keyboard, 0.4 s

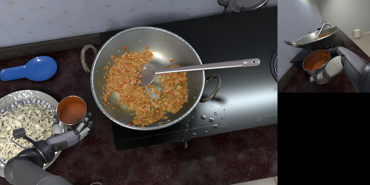R -194 805 240, 7 39 92, 100 0 -7, 79, tips 12 -7 104, 17 87 105, 3 82 105, -10 81 103. Camera 1000, -1 93 36, 100 1 0

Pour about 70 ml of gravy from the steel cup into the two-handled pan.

> d15 r85 s18 e2 x15
